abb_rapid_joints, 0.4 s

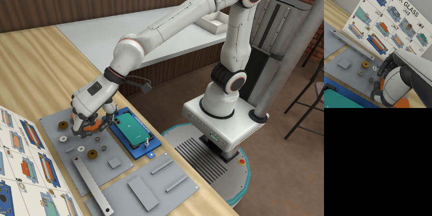R joints 13 6 115 16 26 -37, 641 -82 33, 4 0 -100, 100 -1 4, 7, tips 25 46 154, 25 87 157, 9 62 105, -14 57 94, -30 55 85. Torso joints 323. Base. Camera 837 396 616, -53 -52 -67, -77 63 12
MoveAbsJ [13.2,5.7,114.6,15.5,25.9,-37.1], vmax, fine, tool0;
g_MoveTo 7.3;
Set_thumb [24.7,46.0,154.5];
Set_index [25.4,87.5,157.1];
Set_middle [8.7,61.6,105.3];
Set_ring [-14.0,57.1,93.9];
Set_little [-30.3,55.1,85.0];
Set_torso [323.3];
Set_base [0.0,0.0,0.0];

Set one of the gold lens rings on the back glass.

MoveAbsJ [13.2,6.0,114.6,15.9,25.4,-37.3], vmax, fine, tool0;
g_MoveTo 7.1;
Set_thumb [24.7,46.2,154.4];
Set_index [25.3,87.2,157.0];
Set_middle [8.6,61.6,104.9];
Set_ring [-14.8,57.1,93.2];
Set_little [-30.2,55.2,84.6];
Set_base [0.2,-0.2,0.0];
